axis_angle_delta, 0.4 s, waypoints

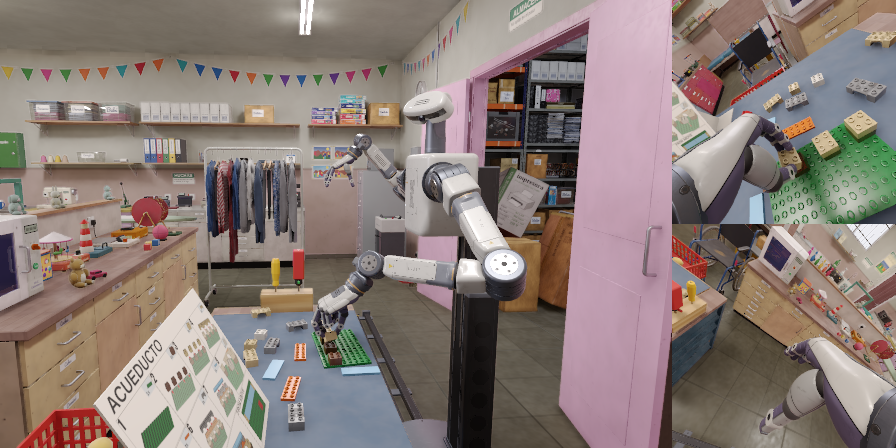R 340 -477 451, 0 0 -100, 100 0 0, 96, tips 15 -12 123, 21 106 124, 4 106 125, -13 107 122, -28 104 102. L 430 324 80, 5 -10 -99, -99 -12 -3, 22, tips 15 -28 124, 23 -62 124, 6 -68 126, -10 -43 56, -22 -42 51. Base. Camera 491 1399 522, -7 -99 -13, -100 7 0

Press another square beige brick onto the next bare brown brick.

right position: -0.1 0.0 0.0
left position: -0.3 0.2 -0.4; rotation: -0.93 -0.35 -0.10 17.0; gripper: 0.7; thumb: 0.0 -1.6 -0.4; index: 0.0 0.2 0.0; middle: -0.1 1.4 -0.6; ring: 0.0 0.1 0.1; little: 0.1 0.0 0.0
base: 0.0 0.0 0.0
